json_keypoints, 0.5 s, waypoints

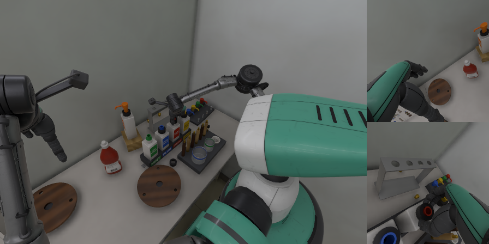R 542 -133 190, 2 0 -100, 55 -84 1, 33, tips 15 22 124, 24 70 125, 6 69 125, -10 43 56, -22 41 51. L 481 352 472, 0 -1 -100, -100 0 0, 96, tips 15 12 123, 21 -106 124, 4 -106 125, -13 -107 122, -28 -104 102. Base. Camera 97 348 800, 45 -57 -69, -74 -67 7
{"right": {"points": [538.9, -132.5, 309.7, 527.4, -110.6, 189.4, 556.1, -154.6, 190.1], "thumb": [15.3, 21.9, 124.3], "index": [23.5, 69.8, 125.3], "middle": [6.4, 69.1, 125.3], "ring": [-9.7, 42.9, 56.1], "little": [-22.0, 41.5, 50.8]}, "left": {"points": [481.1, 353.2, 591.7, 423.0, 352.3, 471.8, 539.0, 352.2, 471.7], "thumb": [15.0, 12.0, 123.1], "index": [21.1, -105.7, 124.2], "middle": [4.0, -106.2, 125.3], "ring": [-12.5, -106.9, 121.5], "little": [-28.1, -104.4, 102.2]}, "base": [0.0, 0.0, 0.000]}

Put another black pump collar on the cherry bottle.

{"right": {"points": [539.8, -129.2, 308.3, 549.5, -114.4, 188.1, 532.8, -148.9, 188.6], "thumb": [17.3, 37.2, 121.2], "index": [22.4, 62.0, 123.6], "middle": [6.1, 63.2, 123.4], "ring": [-9.9, 42.2, 56.0], "little": [-21.8, 41.5, 50.7]}, "left": {"points": [481.4, 352.3, 591.7, 423.3, 352.2, 471.8, 539.3, 352.3, 471.7]}, "base": [0.1, 0.1, 0.000]}
